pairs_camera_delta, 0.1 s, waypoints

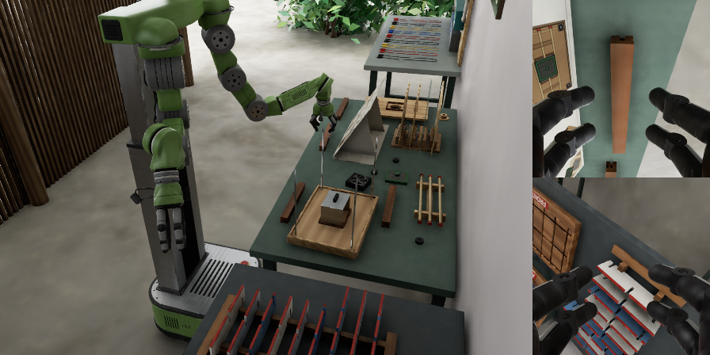R -223 163 1130, 12 99 -4, -10 5 99, 46, tips 18 -31 146, 18 31 147, -18 31 147, -18 -31 147. L 269 -235 2167, 11 64 76, -96 -13 25, 45, tips 19 31 147, 18 -31 147, -18 -31 147, -18 31 147. Base. Camera 1085, -4 -84 -54

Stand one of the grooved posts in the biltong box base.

R: position x=+0 y=+1 z=+0 rotation rx=+0.2 ry=+0.2 rz=+0.0 grip=+1 index index_x=+0 index_y=+0 index_z=+0 middle middle_x=+0 middle_y=+0 middle_z=+0 ring ring_x=+0 ring_y=+0 ring_z=+0 | L: position x=+1 y=+27 z=+15 rotation rx=+0.1 ry=+0.3 rz=-0.3 grip=-1 index index_x=+0 index_y=+0 index_z=+0 middle middle_x=+0 middle_y=-1 middle_z=+0 ring ring_x=+0 ring_y=+0 ring_z=+0 | base forward=+0 left=+0 turn_left=+0.0
